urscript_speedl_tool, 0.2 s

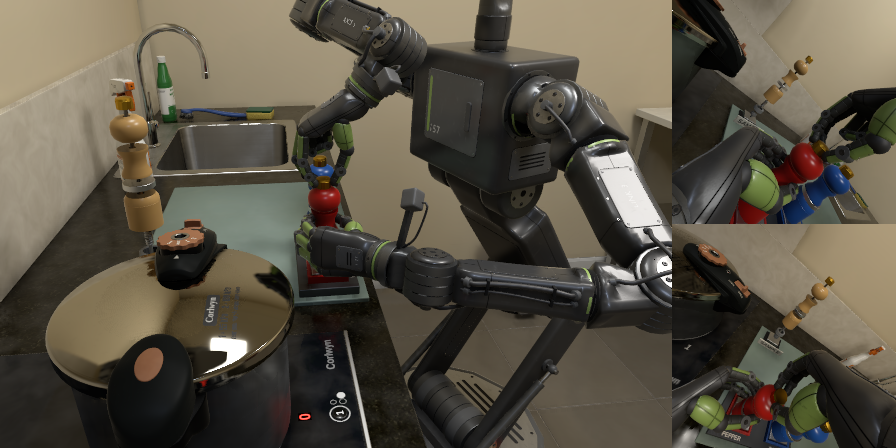R -21 288 752, -2 100 2, -100 -2 2, 16, tips 16 30 124, 24 60 125, 6 60 125, -11 42 56, -22 42 51. L -19 359 743, -20 8 98, 98 1 20, 27, tips 15 -25 124, 20 -67 126, 4 -67 125, -13 -71 122, -28 -64 110. Base. Camera 487, 0 44 90, 100 0 0

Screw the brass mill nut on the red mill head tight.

speedl(in_tool([0.002, -0.002, -0.002, -0.02, 0.00, 0.71]), a=5) # right
rq_move(254) # right
set_thumb([0.000, 0.000, 0.000]) # right
set_index([0.000, 0.000, 0.000]) # right
set_middle([0.000, 0.000, 0.000]) # right
set_ring([0.000, 0.000, 0.000]) # right
set_little([0.000, 0.000, 0.000]) # right
speedl(in_tool([0.000, 0.000, 0.000, 0.00, 0.00, 0.00]), a=5) # left
rq_move(224) # left
set_thumb([0.000, 0.000, 0.000]) # left
set_index([0.000, 0.000, 0.000]) # left
set_middle([0.000, 0.000, 0.000]) # left
set_ring([0.000, 0.000, 0.000]) # left
set_little([0.000, 0.000, 0.000]) # left
set_base([0.000, 0.000, 0.00])
